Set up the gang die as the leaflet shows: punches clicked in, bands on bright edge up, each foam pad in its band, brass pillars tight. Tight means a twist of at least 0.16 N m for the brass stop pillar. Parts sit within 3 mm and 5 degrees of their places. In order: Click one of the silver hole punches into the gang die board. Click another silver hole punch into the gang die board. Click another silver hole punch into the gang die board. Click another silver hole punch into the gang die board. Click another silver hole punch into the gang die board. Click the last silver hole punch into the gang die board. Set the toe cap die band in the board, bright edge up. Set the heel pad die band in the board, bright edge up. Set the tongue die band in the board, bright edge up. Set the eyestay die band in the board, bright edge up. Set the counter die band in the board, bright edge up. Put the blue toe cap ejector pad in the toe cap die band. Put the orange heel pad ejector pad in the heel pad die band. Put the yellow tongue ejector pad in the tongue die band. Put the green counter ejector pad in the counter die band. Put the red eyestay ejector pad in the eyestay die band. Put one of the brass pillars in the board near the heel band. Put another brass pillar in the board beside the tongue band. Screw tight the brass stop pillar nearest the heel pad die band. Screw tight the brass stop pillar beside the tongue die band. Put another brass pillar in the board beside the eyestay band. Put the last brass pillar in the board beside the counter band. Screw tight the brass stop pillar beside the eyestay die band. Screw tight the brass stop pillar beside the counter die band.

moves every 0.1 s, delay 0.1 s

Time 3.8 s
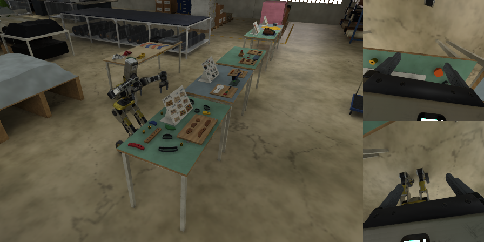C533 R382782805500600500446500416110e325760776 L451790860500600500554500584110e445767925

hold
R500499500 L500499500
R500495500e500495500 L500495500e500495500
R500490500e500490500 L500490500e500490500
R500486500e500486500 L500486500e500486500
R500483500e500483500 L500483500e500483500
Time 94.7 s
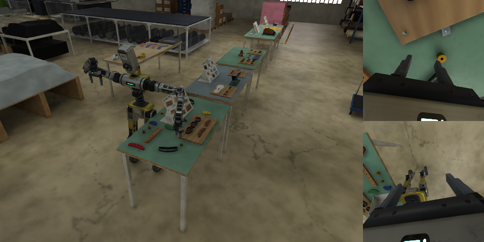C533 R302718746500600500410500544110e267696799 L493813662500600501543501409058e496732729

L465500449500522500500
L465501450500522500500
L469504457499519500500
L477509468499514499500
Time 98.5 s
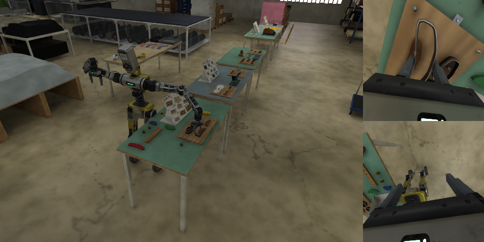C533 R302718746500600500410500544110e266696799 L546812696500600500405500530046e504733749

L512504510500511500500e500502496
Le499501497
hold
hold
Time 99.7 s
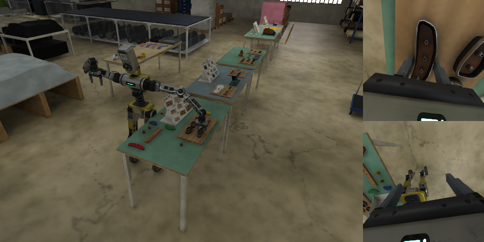C533 R302718746500600500410500544110e266696799 L551822700500600500411500545061e502737743

R503515490500511500460e502496501 L500492500
R506529481500521500466e503495497 L500483501
R508540473500530500500e503500488 L500475501
R509547469500536500500 L497473501500499500500
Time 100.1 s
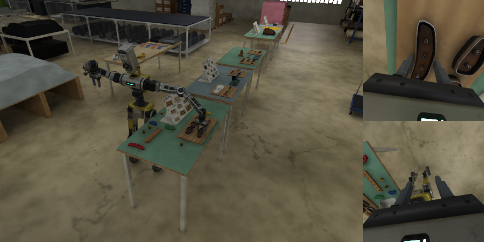C533 R304727740500600500422500562058e268696796 L551817700500600499411500545054e503734747

R509548468500537500500 L483483503500492500500
R510546469499535500500 L467493506500485500515e506486533
R510547469499535500500 L454498509500480500500e504485537
R510549467499537500500 L447499511500477500500e502485533
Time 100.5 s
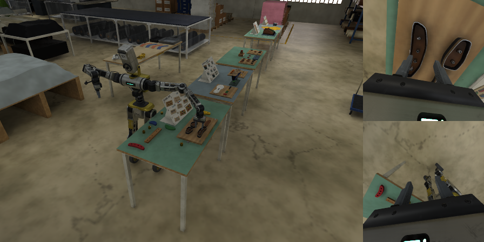C533 R308747727500600501465499594058e270699785 L542810701501600499405501531069e505727760

R510551466499539500500 L443500511500475501500
R510551466499539500500 L442500511500474501500
R510551466499539500500e516515467 L442500512500474501500e498486515
R510552465499539500500e519517466 L443500512500475501500e498490511
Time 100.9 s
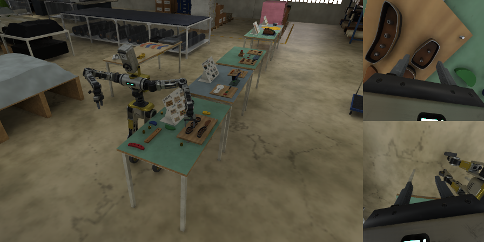C533 R313769712500600501522499598058e276705771 L517810706501600499400501494069e505720770

R510552465499539500500e521522466 L452500509500479501500e498493506
R511551465499539500500e523527467 L463501507501484501500e499495502
R510550466499538500500e526529469 L478501505501490501500
R510549467499537500500 L491500502
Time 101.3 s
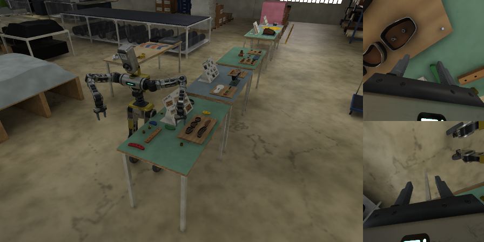C533 R317792697500600501572499569058e287716756 L498810710501600500406501467069e504718772

R509543472499531500500 L498500500500499501500
R507534479499523500500
R503521488499514500500
hold
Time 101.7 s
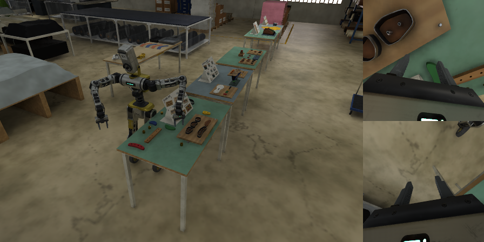C533 R320809687500600501594500534058e296727749 L497810710501600500407500465069e504718772

R500500498499501500500
hold
hold
R501500500e497504502
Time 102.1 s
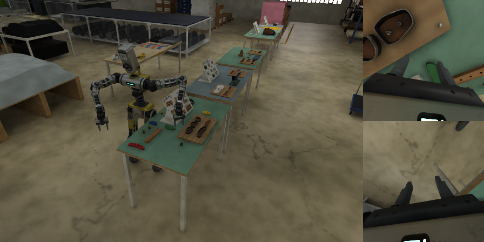C533 R320810686500600500595500532058e296727749 L497810710500600500406500465069e504718772

Re494511502
Re493517504 Le500502500
Re493520505
Re495520504
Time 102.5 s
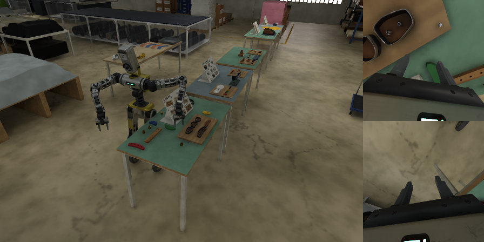C533 R320810686500600500595500532058e293734750 L497810710500600500406500465069e504718772

Re496519505
Re498516503
hold
hold
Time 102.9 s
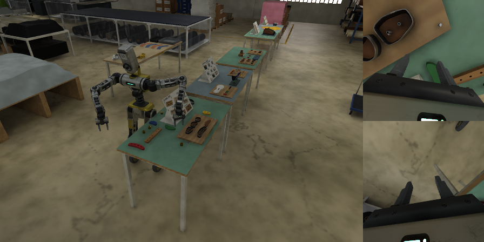C533 R320810686500600500595500532058e292740751 L497810710500600500406500465069e504718772

R500500500
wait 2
B498500501
B489500504
B476500510
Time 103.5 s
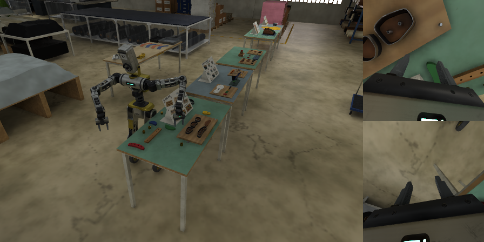C533 R322810688500600500595500533058e293740752 L499810713501600500407501464069e505718774

B461499516
B450499520
L501500502 B443499522
B442499523
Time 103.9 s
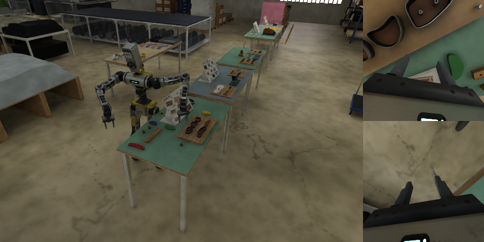C533 R336810702500600500593500538058e305740765 L512810737500600500409500459069e515718799

B446499522
B453499519
B464499515
B478500509
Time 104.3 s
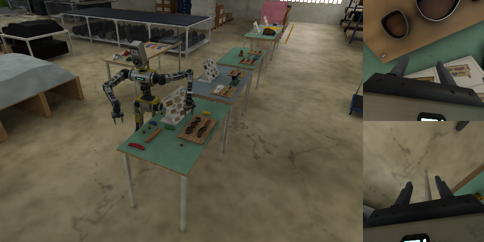C533 R351809719500600500590500543058e315740780 L524810764500600500411500454069e523718826

B492500505
B497500509
B494500521
R501499501 B487500535
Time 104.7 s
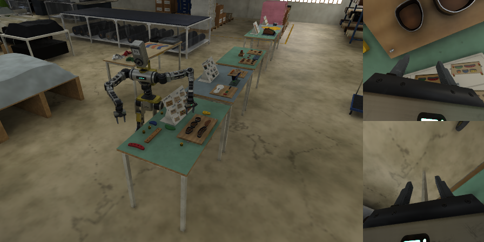C533 R358810720500600500588500547058e319740780 L529810773501600500414500449069e525718833

L502500503 B481499547
R502499500 B477499558
B475499566
L500500501 B473498571
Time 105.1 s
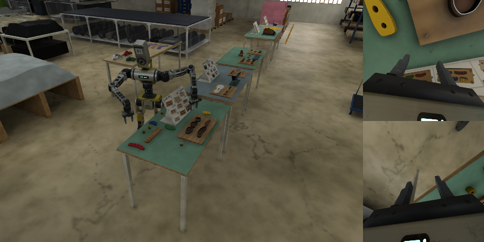C533 R380810723500600500580500560058e333740775 L540810802500600500423500437069e527718863

B471498574
B471498574
B472498572
B474498568
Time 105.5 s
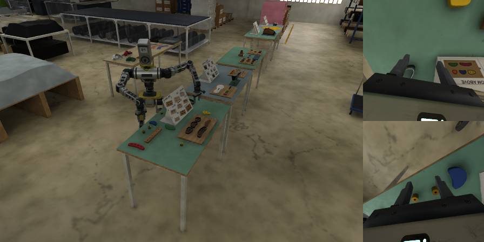C533 R410810733500600500564500577058e352740774 L548810846500600500439500421069e522718902

B477499561
B481499551
B485499540
B490500528
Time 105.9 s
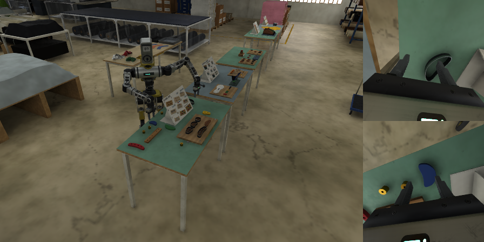C533 R430810744500600500551500586058e366740775 L548810878500600500452500412069e513718929

R499501499 L500500498 B495500514
R499501499
hold
R499500500
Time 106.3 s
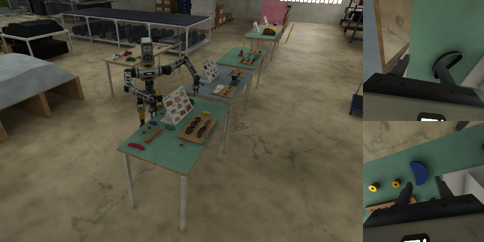C533 R432810745500600500549500587058e368740775 L548810882500600500454500411069e511718932

hold
L500500500
hold
hold
R500501500 L498500498500501500500
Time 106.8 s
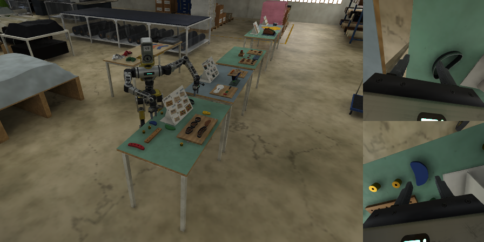C533 R432810745500600500549500587058e368740775 L548810882500600500454500411069e511718932

R499507498 L490502490500507500500
R497513497500501500500 L480505481500514500500
R497515497 L471508473500520500500
R498513498 L468509469500523500500
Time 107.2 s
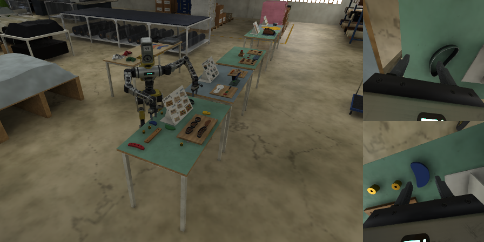C533 R431814744500600500550500587058e368742775 L540812874500600500438500421069e514718929

R499508499 L473511474500519500500e514508486
L482512482500513500500
L491508492500507500500
L497503498
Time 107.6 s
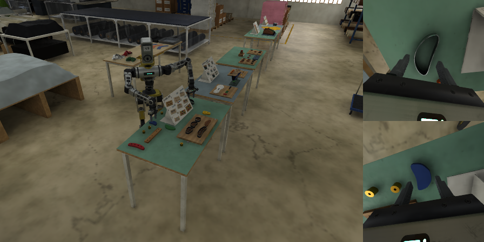C533 R431816744500600500550500587058e368743776 L531816866501600500423501436069e519720924

hold
hold
R500510500 L501507501
R500520500500501500500 L502515502
R500521500 L501522502
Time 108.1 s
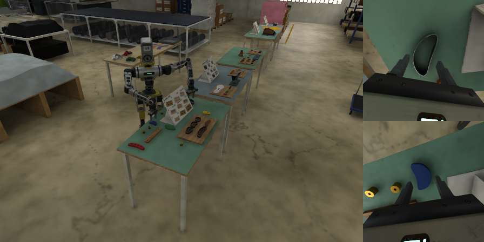C533 R431819744500600500550500587058e369746776 L531818866501600500423501436069e520721923

R500514500 L500524501
R500507501 L500517501
R500503500500500500482 L500507500500500500480
R500501500 L500502500
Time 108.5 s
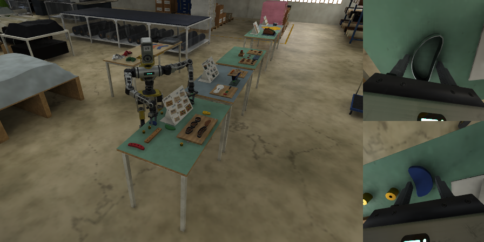C533 R431824744500600500551500586058e370748777 L532826867500600500423501436069e523723919

hold
hold
R500497500 L500498500
R500481500500500500493 L500486500
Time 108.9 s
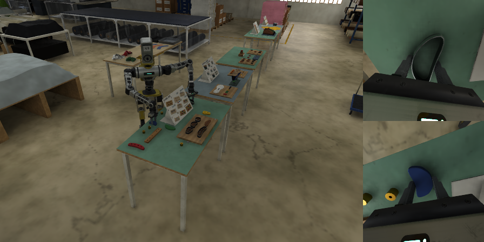C533 R431824744500600500551500586045e370748777 L532826867500600500423501436057e523723919

R500463500500500500504 L502473499499497500490e488495516
R500457500 L509472493499482500500e492501510
R499463500 L518478485500466500500
R500479500 L525484480500457500500
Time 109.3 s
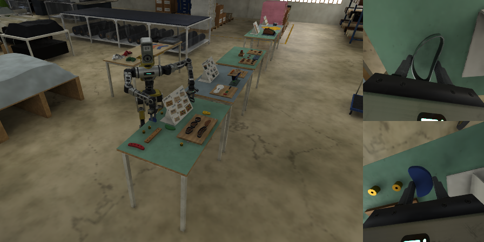C533 R431810744500600500551500586045e367739775 L534817865501600500436500423057e521722923

L527487478500453500500
L527490478500451500500
L527491478500450500500e512510482
L527492479500451500500e511511482
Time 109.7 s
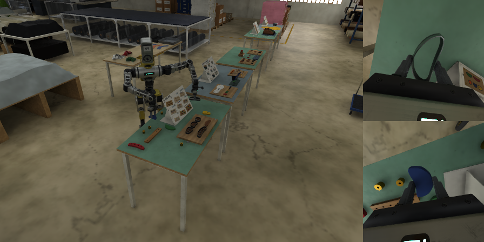C533 R431806744500600500551500586045e367738775 L546812855500600500502500400057e526726916

L525493480500453500500
L521494483500460499500
L516495487500471499500
L508497493500484500500
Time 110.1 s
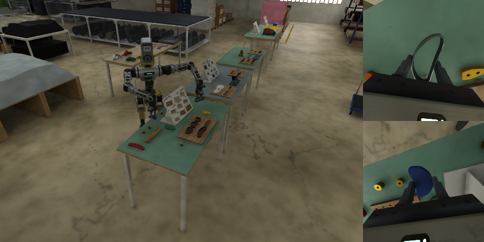C533 R431806744500600500551500586045e367738775 L556809847500600500562500422057e529728908

hold
L500499500
hold
B500500499
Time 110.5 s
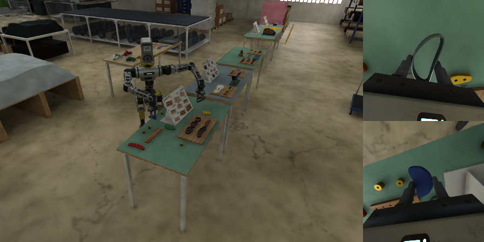C533 R431806744500600500551500586045e367738775 L557809846500600500569500427057e530728908

B499500489
B496500471
L499499499 B494500455
R498500500 L499499498 B493500446
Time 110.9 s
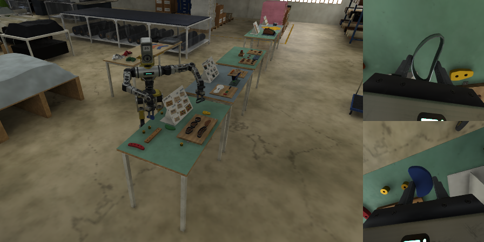C533 R417806744500600500559500581045e359738779 L553809833500600500561500421057e532728899

R498500500 B493500447
B494501458
R501499500 L500499501 B497501476
B503500489
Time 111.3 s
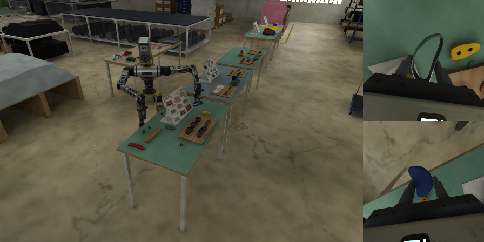C533 R402806745500600500567500574045e346738788 L548809819500600501552500415057e533729885

R502500500 L501500502 B513499485
L500500500 B526499469
R498502498 L498499497 B539499451
B548498440
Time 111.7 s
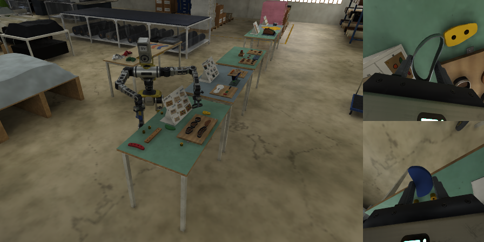C533 R392806736500600500573500568045e339738783 L542809797500600500545500411057e533728864

L499500497 B553497434
R499500500 B553496433
B549497437
B542498447
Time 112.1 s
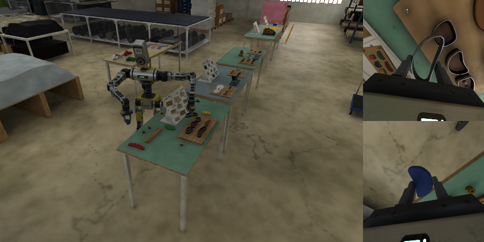C533 R363807718500600500585500552045e321738775 L522809748500600501526501403057e527729815

B531499460
B518499477
L502498503
R502498501
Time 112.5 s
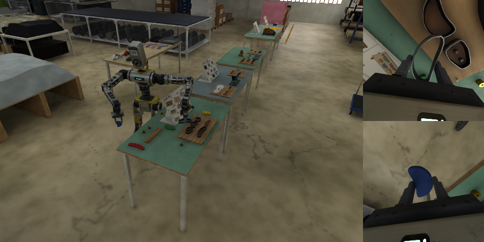C533 R350807713500600501589499545045e313738773 L512809729500600501518501402057e522729796

hold
hold
R499501500
hold
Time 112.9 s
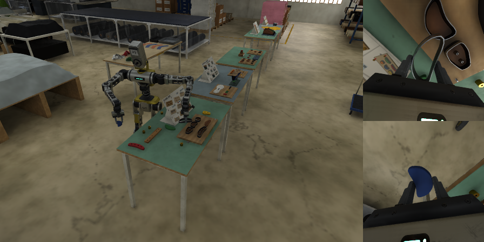C533 R351806713500600500589500545045e313738773 L513809731500600500519500402057e522728797

hold
hold
L518500503500491500500
L538501507500482500500
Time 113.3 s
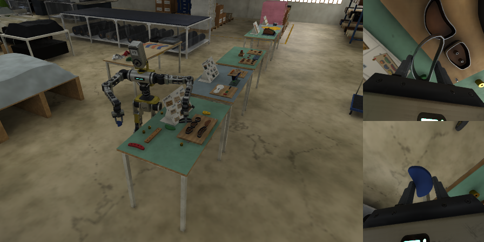C533 R351806713500600500589500545045e313738773 L515809731500600501524500403057e522728798

L553501511500476500500
L560501512500472500500
L563501512500470499500
L564502511500470499500
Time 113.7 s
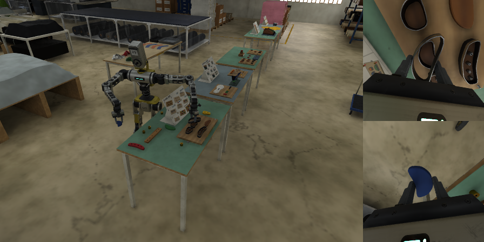C533 R351806713500600500589500545045e313738773 L540810736499600501560501420057e523727800

L562502511500471499500
L558503511500473499500
L546507509500478500500
L533510506500485500500
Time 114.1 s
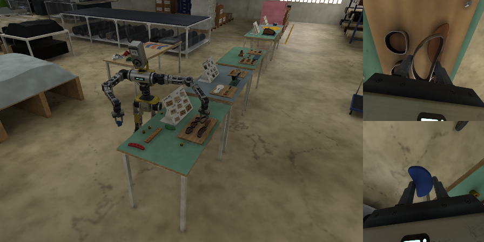C533 R351806713500600500589500545045e313738773 L565812740499600500587501450057e521731791

L518507502500492499500
hold
hold
L500499500
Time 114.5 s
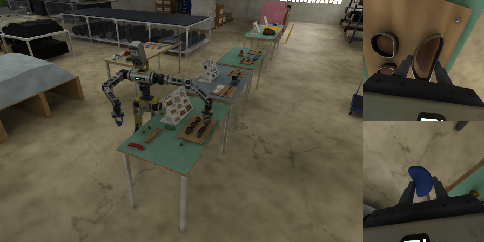C533 R351806713500600500589500545045e313738773 L569814741500600500590501456057e520733786

hold
hold
L502508502
L503516502
